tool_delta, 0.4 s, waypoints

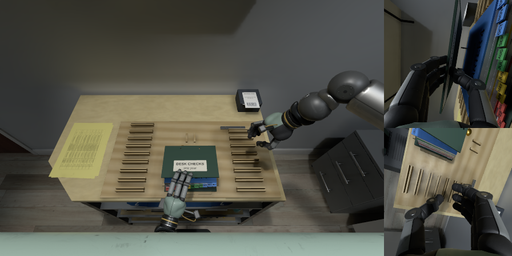R 245 576 354, -34 93 15, -36 -27 89, 17, tips 0 -18 145, 23 17 146, 0 16 146, -23 16 146. L -29 663 244, 30 -11 95, 7 99 9, 0, tips 0 8 144, 23 -7 146, 0 -6 147, -23 -6 146. Base. Head 0 55. Camera 794, 0 82 57, 100 0 0

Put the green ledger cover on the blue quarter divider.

R499499500500500500500t500500500i500501500m500501500r500500500 L500511499501501501501t500471481i500516492m500519490r500517491 B500500500
